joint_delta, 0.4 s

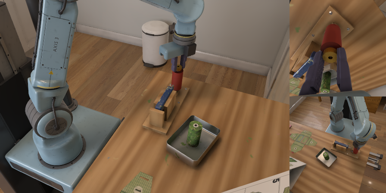R joints -60 15 -20 103 -16 76 53, 379 304 939, -1 -1 -100, 59 81 -1, 22. Torso joints 346. Camera 559 -365 1419, -32 67 -67, 91 42 -1

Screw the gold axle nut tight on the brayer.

R425507391507537498949478
